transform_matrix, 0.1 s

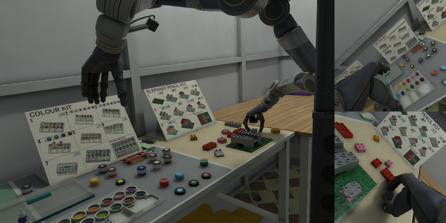R 215 -434 21, 0 0 -100, 100 -4 -1, 43, tips 15 18 125, 24 76 125, 6 76 125, -10 41 66, -22 39 59. L 363 399 330, 0 0 -100, -95 30 0, 96, tips 15 12 123, 21 -106 124, 4 -106 125, -13 -107 122, -28 -104 102. Base. Camera -95 856 422, 53 -82 -21, -85 -52 -9
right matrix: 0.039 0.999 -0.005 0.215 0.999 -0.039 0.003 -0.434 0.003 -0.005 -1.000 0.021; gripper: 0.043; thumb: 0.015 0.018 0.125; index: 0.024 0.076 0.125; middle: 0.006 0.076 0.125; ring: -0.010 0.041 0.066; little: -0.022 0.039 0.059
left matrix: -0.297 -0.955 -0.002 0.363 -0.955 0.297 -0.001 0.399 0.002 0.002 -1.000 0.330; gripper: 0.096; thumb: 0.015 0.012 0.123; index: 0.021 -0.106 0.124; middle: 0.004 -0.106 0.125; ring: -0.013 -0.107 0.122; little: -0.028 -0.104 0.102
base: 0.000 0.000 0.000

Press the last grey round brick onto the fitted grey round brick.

right matrix: 0.047 0.999 -0.001 0.215 0.999 -0.047 -0.002 -0.434 -0.002 -0.001 -1.000 0.018; gripper: 0.021; thumb: 0.015 0.030 0.124; index: 0.024 0.065 0.125; middle: 0.006 0.065 0.126; little: -0.021 0.039 0.059
left matrix: -0.297 -0.955 -0.002 0.362 -0.955 0.297 -0.001 0.399 0.002 0.002 -1.000 0.330
